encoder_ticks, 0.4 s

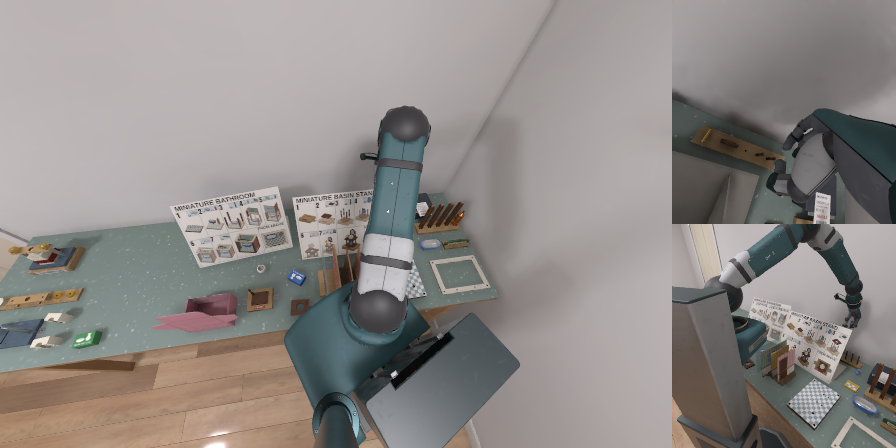R joints 43 50 84 28 0, 512 -400 225, -24 22 -95, 69 -64 -33, 9, tips 18 30 106, 18 64 108, 6 43 74. Torso joints 828. Base. Head -32 56. Camera 0 134 948, 48 -30 -83, -53 -85 0
2536,2617,3008,2363,2047,9,18,30,106,18,64,108,6,43,74,828,0,0,2048,1680,2683

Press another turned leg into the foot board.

2553,2745,2908,2340,2047,9,18,30,106,18,65,108,6,43,73,828,0,0,2048,1681,2683
